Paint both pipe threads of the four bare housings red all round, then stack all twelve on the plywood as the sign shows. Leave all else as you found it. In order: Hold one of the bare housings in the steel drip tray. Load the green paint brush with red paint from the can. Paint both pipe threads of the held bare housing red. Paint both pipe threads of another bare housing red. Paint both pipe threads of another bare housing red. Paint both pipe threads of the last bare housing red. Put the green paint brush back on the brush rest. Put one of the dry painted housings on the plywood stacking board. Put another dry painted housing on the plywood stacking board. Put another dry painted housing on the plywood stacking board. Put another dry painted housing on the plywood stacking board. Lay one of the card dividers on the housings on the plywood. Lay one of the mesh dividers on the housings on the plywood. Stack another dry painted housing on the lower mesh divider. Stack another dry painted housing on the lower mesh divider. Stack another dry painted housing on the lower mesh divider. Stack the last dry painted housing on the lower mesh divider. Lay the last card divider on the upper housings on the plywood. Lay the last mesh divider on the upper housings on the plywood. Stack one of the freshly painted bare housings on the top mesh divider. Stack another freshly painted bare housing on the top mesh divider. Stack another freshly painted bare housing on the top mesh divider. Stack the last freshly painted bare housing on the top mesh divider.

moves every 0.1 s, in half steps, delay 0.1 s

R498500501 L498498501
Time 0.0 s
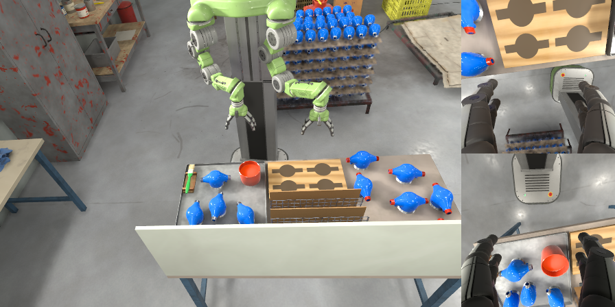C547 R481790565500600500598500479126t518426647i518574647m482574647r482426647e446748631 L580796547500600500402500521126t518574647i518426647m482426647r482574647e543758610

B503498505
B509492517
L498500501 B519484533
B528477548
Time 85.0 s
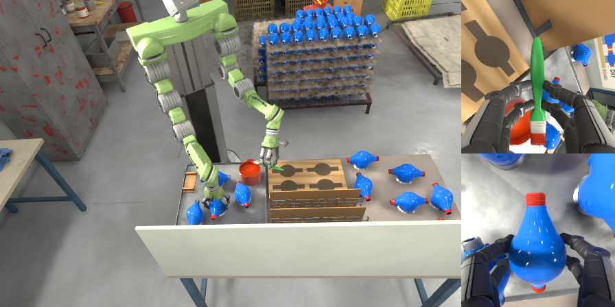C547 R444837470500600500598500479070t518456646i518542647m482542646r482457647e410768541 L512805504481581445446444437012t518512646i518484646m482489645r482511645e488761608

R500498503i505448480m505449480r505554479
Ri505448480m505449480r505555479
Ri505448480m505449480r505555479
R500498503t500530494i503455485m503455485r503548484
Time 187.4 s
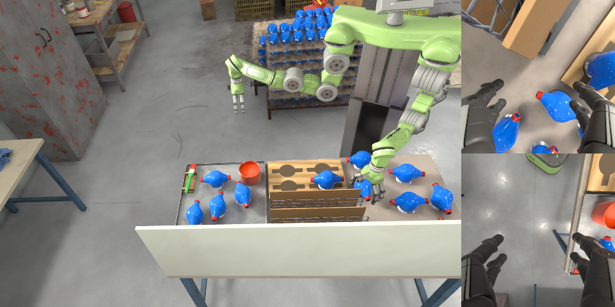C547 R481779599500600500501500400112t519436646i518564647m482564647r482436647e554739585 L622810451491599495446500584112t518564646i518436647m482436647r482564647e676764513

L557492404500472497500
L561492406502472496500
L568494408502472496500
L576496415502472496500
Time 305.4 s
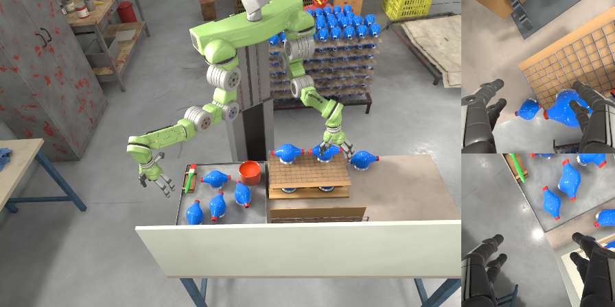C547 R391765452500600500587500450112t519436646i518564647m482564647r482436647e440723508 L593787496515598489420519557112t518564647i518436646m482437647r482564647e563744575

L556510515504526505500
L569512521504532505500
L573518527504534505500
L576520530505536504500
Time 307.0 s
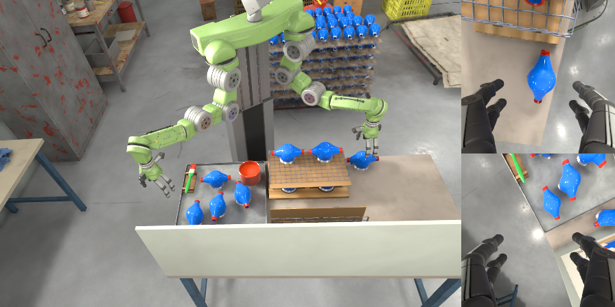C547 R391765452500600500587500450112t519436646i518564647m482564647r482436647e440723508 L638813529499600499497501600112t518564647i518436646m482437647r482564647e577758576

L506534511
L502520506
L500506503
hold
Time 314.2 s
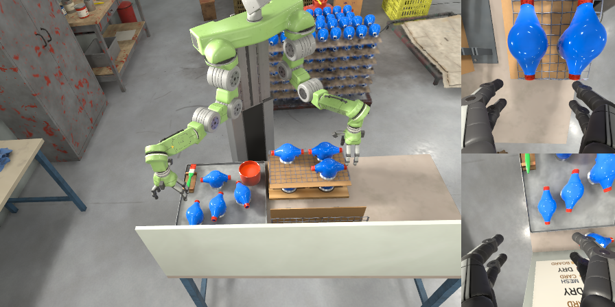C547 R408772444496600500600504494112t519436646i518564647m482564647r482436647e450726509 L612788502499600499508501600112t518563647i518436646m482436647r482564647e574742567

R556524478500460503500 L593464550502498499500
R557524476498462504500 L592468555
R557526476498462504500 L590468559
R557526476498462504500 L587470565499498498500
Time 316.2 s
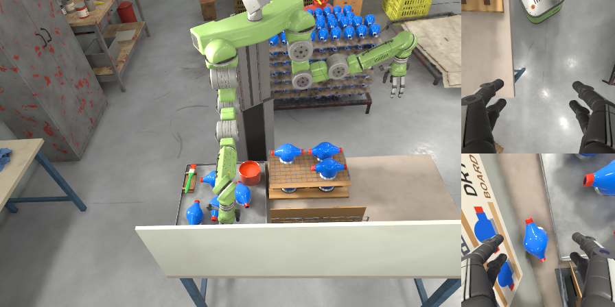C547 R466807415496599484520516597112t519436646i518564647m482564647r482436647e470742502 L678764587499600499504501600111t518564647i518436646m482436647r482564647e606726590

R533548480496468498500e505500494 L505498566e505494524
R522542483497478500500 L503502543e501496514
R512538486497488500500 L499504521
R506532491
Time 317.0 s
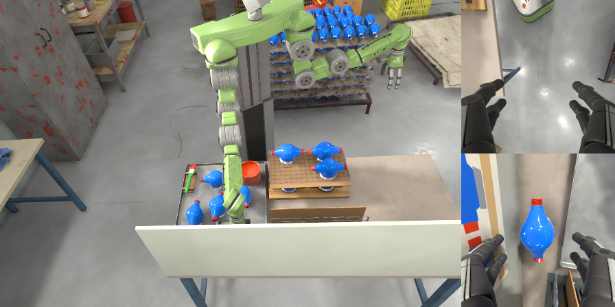C547 R474819410500598481499519598112t519436646i518564647m482564647r482436647e472744498 L680764599500600499505501600111t518564647i518436646m482436647r482564647e607725593

hold
L498498501
hold
hold
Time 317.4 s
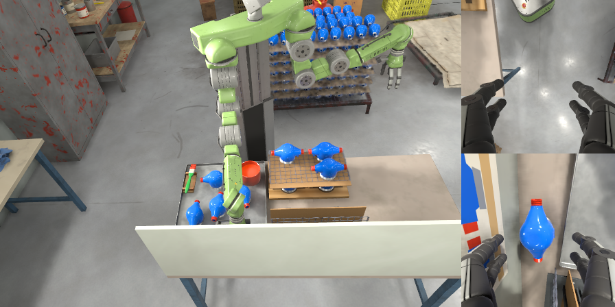C547 R474820410500598481499519598112t519436646i518564647m482564647r482436647e472744498 L680764600500600499505501600111t518564647i518436646m482436647r482564647e607725593

R497498500 L496498501
R496500501 L494498499
R496500501
hold
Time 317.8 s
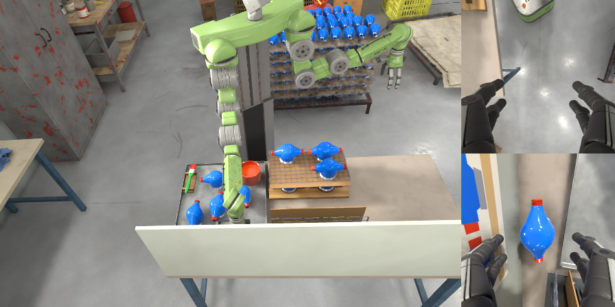C547 R473820410500598481499519598112t519436646i518564647m482564647r482436647e472744498 L679764599500600499505501600111t518564647i518436646m482436647r482564647e606725593

hold
R499510498t500508500i500495500m500495500r500505500
R498524494t500514500i500490500m500489500r500511500
R497544490t500513500i500489500m500489500r500512500
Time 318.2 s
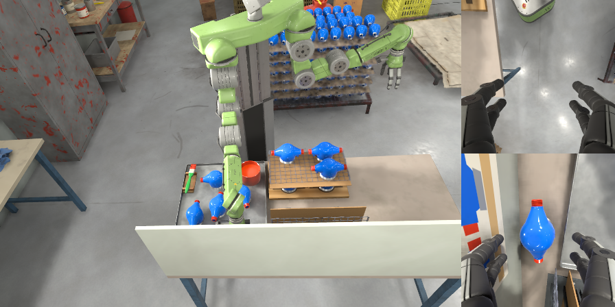C547 R473821410500598481499519598105t519440647i518561647m482561647r482439647e472744497 L679764599500600499505501600111t518564647i518436646m482436647r482564647e606725593

R496556488i500489500m500489500r500512500
R499562488499500498500i500489500m500489500r500512500
R497558490t500502500i500489500m500489500r500512500
R497546492t500504500i500489500m500489500r500505500
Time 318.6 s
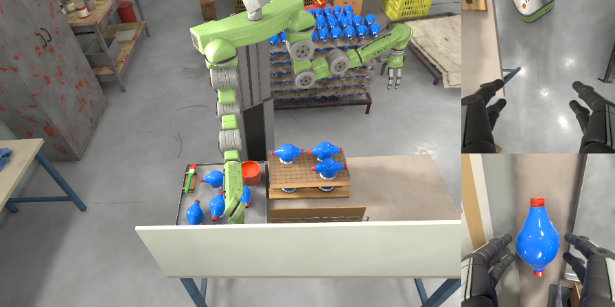C547 R473833407501598481499519598081t519451647i518548647m482547647r482454647e472747491 L679764599500600499505501600111t518564647i518436646m482436647r482564647e606725593

R499530496t500507500i500496500m500500499r500499500e500516490 Le500498500
R499516498t500509500i500501500m500500499
Rt500503500i500490499m500490499r500511499
Rt500518498i500468493m500467494r500534494
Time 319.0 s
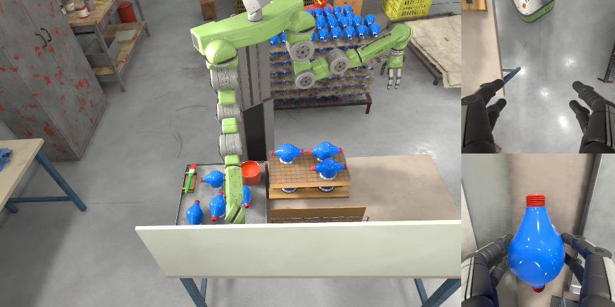C547 R473838406501598481499519598074t519455647i518545647m482546646r482454647e472749490 L679764599500600499505501600111t518564647i518436646m482436647r482564647e606725593

Rt500531493i500449483m500449484r500551484
Rt500536491i500446480m500446481r500556480
Ri500448481
Rm500449481
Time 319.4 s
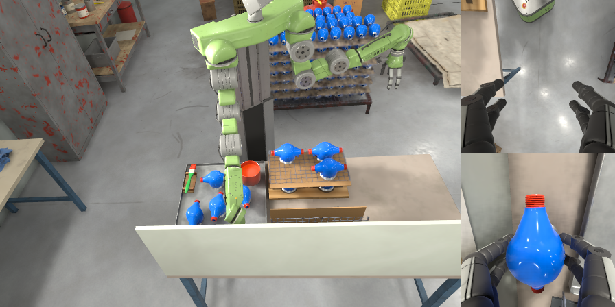C547 R473839406501598481499519598069t520456646i518541646m482542646r482455646e472749490 L679764599500600499505501600111t518564647i518436646m482436647r482564647e606725593

hold
Rm500448481
hold
hold
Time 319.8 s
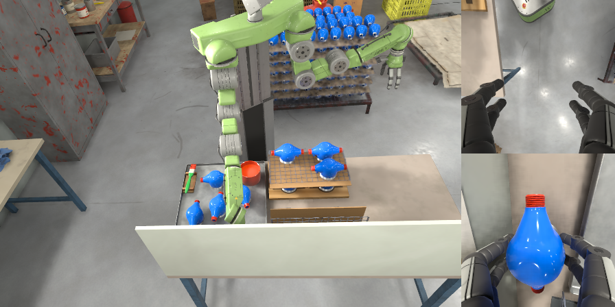C547 R473839406501598481499519598069t520456646i518541646m482542646r482455646e472749490 L679764599500600499505501600111t518564647i518436646m482436647r482564647e606725593

R498482501
R498462501
R500430500
R501408504e501486524
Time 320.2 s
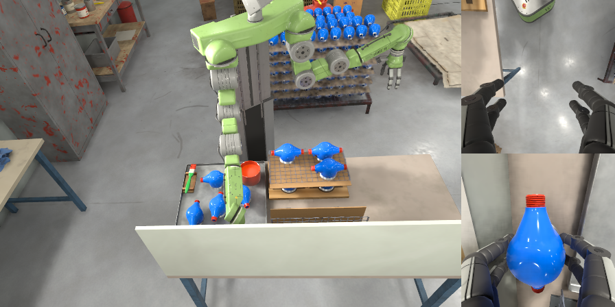C547 R473835406501598481499519598069t520456646i518542646m482542646r482455646e472748492 L679764599500600499505501600111t518564647i518436646m482436647r482564647e606725593

R502390513e502484529
R505384519
R509386528500502500500
R513394538500504500500
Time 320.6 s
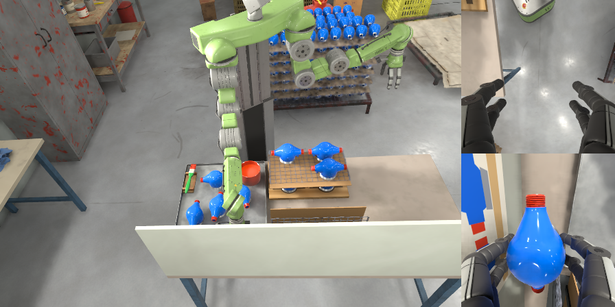C547 R474811410500598480499520598069t520457646i518542646m482542646r482455646e472745500 L679764599500600499505501600111t518564647i518436646m482436647r482564647e606724593

R521400547500504500500
R528406557
R537414565500502500500
R543422570
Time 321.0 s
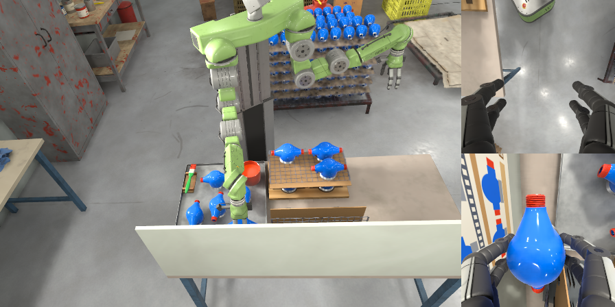C547 R480792421500598480501520598069t520457646i518542646m482542646r482455646e474741510 L679764599500600499505501600111t518564647i518436646m482436647r482564647e606724593

R553436573503502500500
R561444574
R568454574502502499500
R573460573
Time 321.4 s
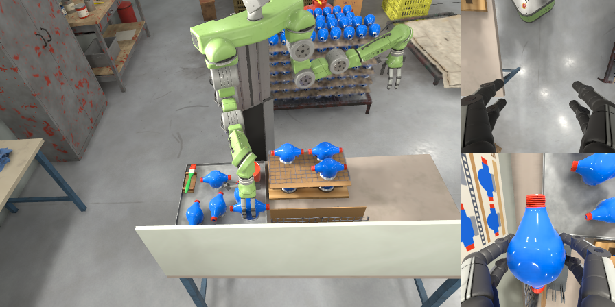C547 R490782434499598480502520598069t520457646i518542646m482542646r482455646e476739522 L679764599500600499505501600111t518564647i518436646m482436647r482564647e606724593

R576470573
R579476571
R580482572i501448480m501447481r501555480
R582486571
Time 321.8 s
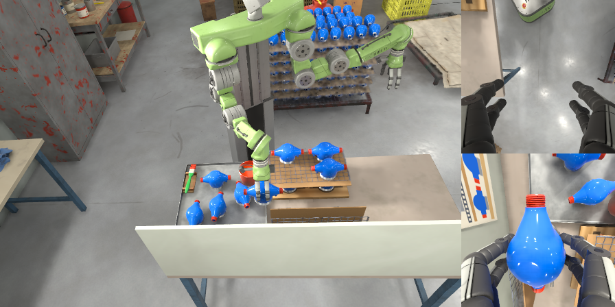C547 R509777451499598480503520598069t520457646i518542646m482542646r482455646e478742529 L680764599500600499505501600111t518564647i518436646m482436647r482564647e606724593

R581492574
R580498575
R575504579
R569508581
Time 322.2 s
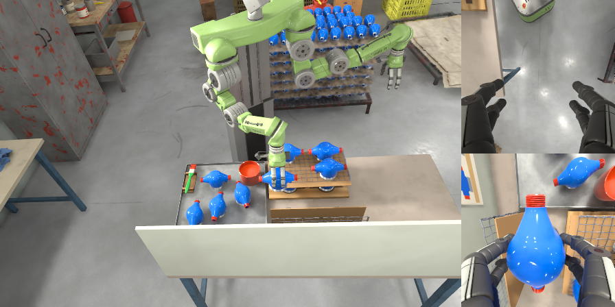C547 R526777466499598480503520598069t520457646i518542646m482542646r482455646e480743534 L680764599500600499505501600111t518564647i518436646m482436647r482564647e606724593

R559514588
R547520592500502500500i501447480m501447480r501555480
R533526596i501447480m501447480r501555480
R519530594502502499500t499535491i501448480m501447480r501555480
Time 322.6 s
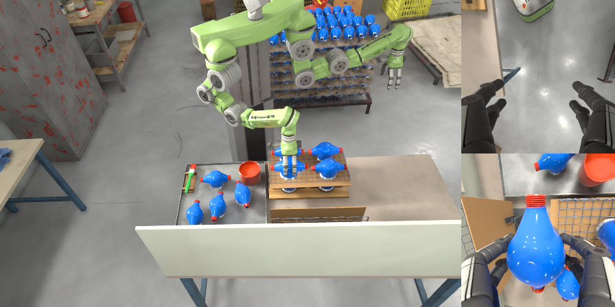C547 R537782485498598480504521598069t520457646i518542646m482542646r482455646e478747539 L680764599500600499505501600111t518564647i518436646m482436647r482564647e606724593

R506532581i501448480m501447481r501555480
R498534560502502499500i501447480m501447481r501555480
R495544534i501447480m501447480r501555480
R496552515i501447480m501447480r501555480
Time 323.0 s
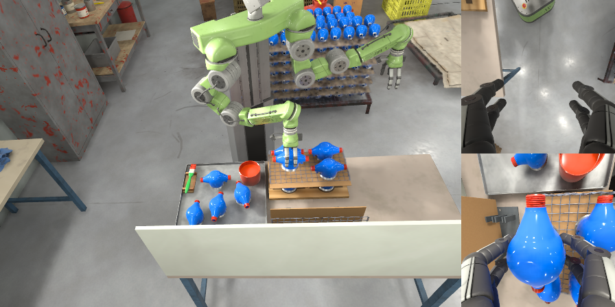C547 R538789497499598480505520598069t519457646i518542646m482543646r482456646e472752543 L679764599500600499505501600111t518564647i518436646m482436647r482564647e606724593

R498550504i501447480m501447480r501554480
R497538500i502447480m502447480r502555480
R497518500i502447480m502447480r502555480
Ri502447480m502447480r502555480
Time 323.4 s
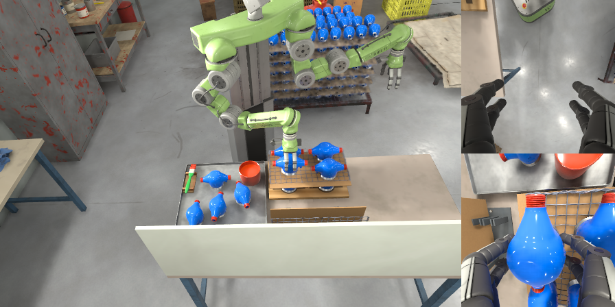C547 R538799498498598481505520598069t519457646i518542646m482543646r482456646e471756544 L680764599500600499505501600111t518564647i518436646m482436647r482564647e606724593

Ri502447480m502447480r502554480
Ri502447480m502447480r502554480
Ri502447480m502447480r502555480
Ri502447480m502447480r502555480
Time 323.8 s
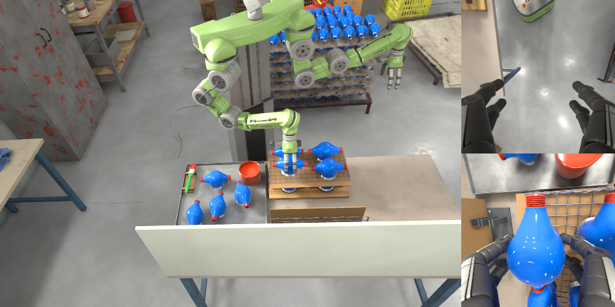C547 R538799498499598481505520598069t519457646i518542646m482543646r482456646e471756544 L679764599500600499505501600111t518564647i518436646m482436647r482564647e606724593

R497498502i502447480m502447480r502554480
R495508504i502447480m502447480r502554480
R495522506i502447480m502447480r502554480
R495534504500500497500i502447480m502447480r502555480
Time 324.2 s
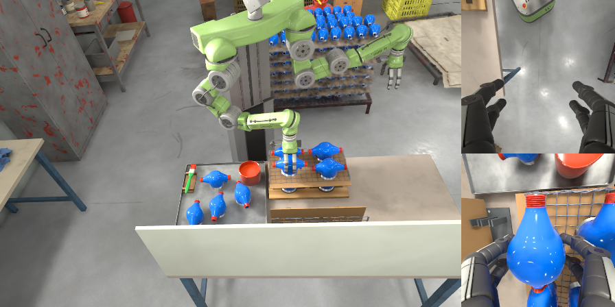C547 R537801498499598481505519598069t519457646i518542646m482543646r482456646e471757544 L680764599500600499505501600111t518564647i518436646m482436647r482564647e606724593

R495538504i502447480m502447480r502555480
R495532504i502447480m502447480r502554480
R497520502i502447480m502447480r502554480
R498508501i502447480m502447480r502554480
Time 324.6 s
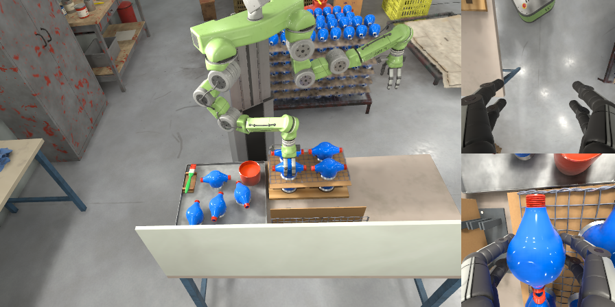C547 R537809499499598481506519598069t519457646i518542646m482543646r482456646e469760545 L680764599500600499505501600111t518564647i518436646m482436647r482564647e606724593

Ri502447480m502447480r502554480
Ri502447480m502447480r502554480
Ri502447480m502447481r502554480
R497502502t499527495i502458488m502458489r502543488
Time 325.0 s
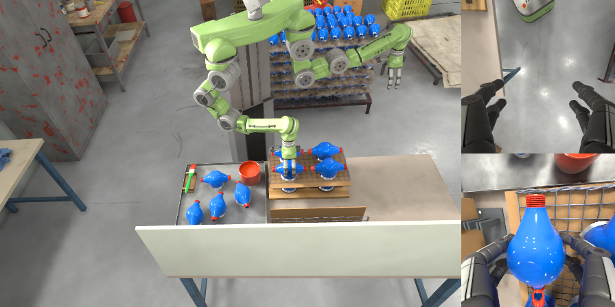C547 R537810499500598481506519598069t519457646i518542646m482543646r482456646e469761545 L679764599500600499505501600111t518564647i518436646m482436647r482564647e606724593

R497500502t499509500i501485499m501485499r501516499
R497498502t500499500i500500501m500501500r500500501
R497492502t500499500i500501500m500501500r500499500
R498484504t500499500i500501500m500501500r500499500
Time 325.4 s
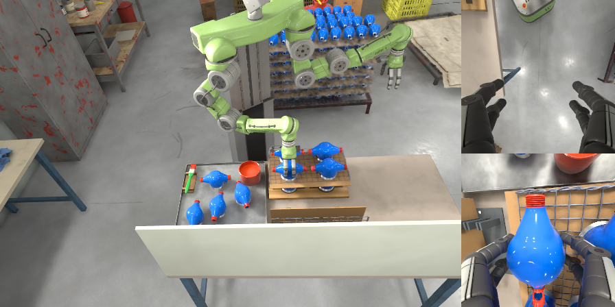C547 R537809499500598481506519598074t519454646i518544647m482545646r482453647e469760545 L680764599500600499505501600111t518564647i518436646m482436647r482564647e606724593

R498472507t500499500i500502500m500501500r500499500
R497460510t500496500i500506500m500505500r500496500
R497444512t500495500
R498432514t499497500
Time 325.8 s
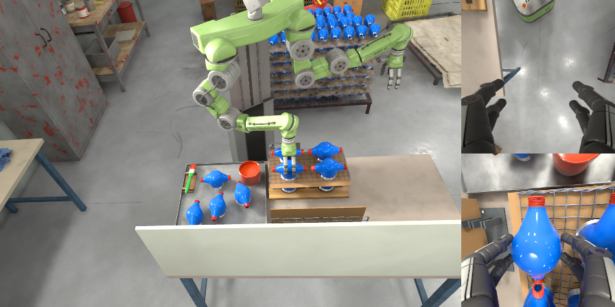C547 R537803500500598481506519598080t519451646i518548647m482547646r482451647e469758545 L680764599500600499505501600111t518564647i518436646m482436647r482564647e606724593

R498440511i500501500r500500499
R499456508t499501500r500501500
R496476505
hold
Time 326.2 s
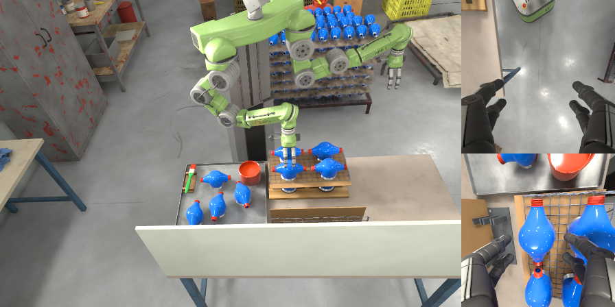C547 R537791503500598481506519598084t518450646i518550647m482550646r482450647e470753545 L680764599500600499505501600111t518564647i518436646m482436647r482564647e606724593

hold
hold
R502490489t500503500i500498500m500497500r500503500
R506482475503500500500t500508500i500492500m500491500r500508500
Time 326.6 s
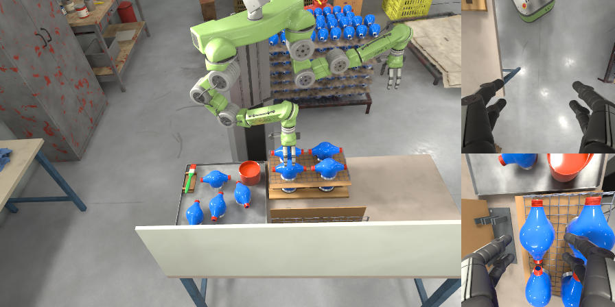C547 R537791502500598481506519598084t518450646i518550647m482550646r482450647e471753544 L679764599500600499505501600111t518564647i518436646m482436647r482564647e606724593

R512476453506500501500t500511500i500489500m500487500r500512500
R518476431506498501500t500509500i500489500m500488500r500512500
R522476413506498498500t500506500i500488500m500488500r500512500
R524478406506500498500t500509500i500488500m500489500r500512500
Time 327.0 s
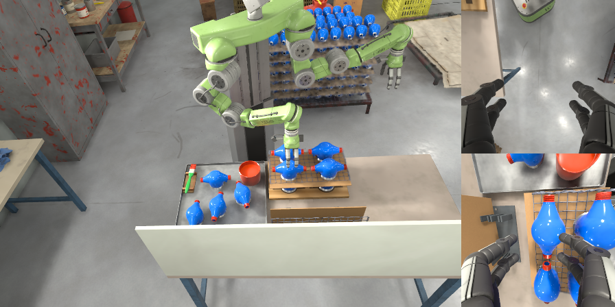C547 R541786489500599485505515599060t518462646i518538647m482536646r482463647e480749538 L680764599500600499505501600111t518564647i518436646m482436647r482564647e606724593

R525482403507500500500t500510500i500495500m500495500r500505500
R523484402506500501500t500505500i500494500m500495500r500505500
R523486402504500499500t500504500
R525486403503500498500t500507498i500486497m500487497r500514497
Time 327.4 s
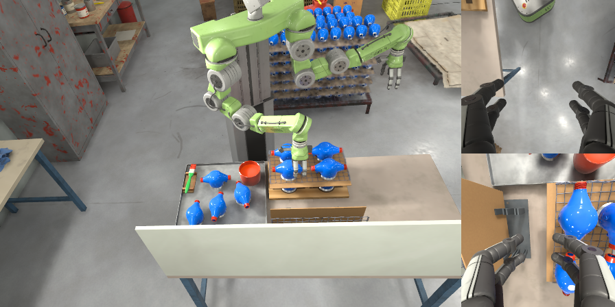C547 R547783468499600491505509599044t518470646i518529647m482529646r482471647e493744524 L680764599500600499505501600111t518564647i518436646m482436647r482564647e606724593

R525488403504500499500t500502500i500499500m500499500r500501500
R525490401506500498500r500499500
R525492401506500498500i500505501
R525494403503500498500
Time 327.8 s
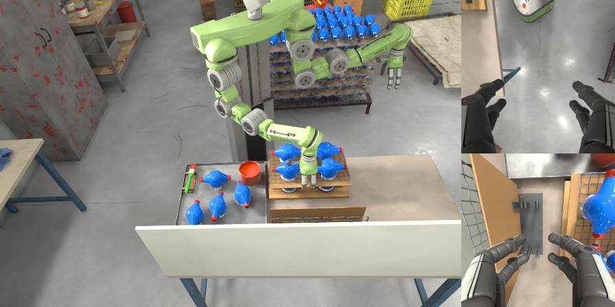C547 R552781448499600496505504600039t518472646i518527647m482527646r482473646e504737507 L680764599500600499505501600111t518564647i518436646m482436647r482564647e606724593

R524498409503500498500
R521502419503500498500
R515508441503500498500e526466445
R508512464e516478468
